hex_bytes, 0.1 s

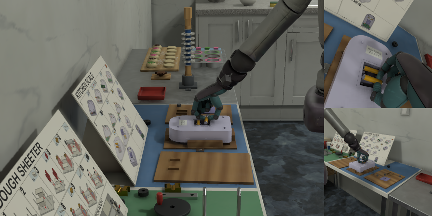R 131 583 1543, 1 100 0, -94 1 35, 0, tips 18 35 106, 19 56 108, 6 44 64, -10 43 57, -22 41 52. Base. Camera 641, -1 33 94, 100 2 0

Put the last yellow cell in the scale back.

8007FD80783881F78BFE8800800800800800800800800800800800800800800800800800800
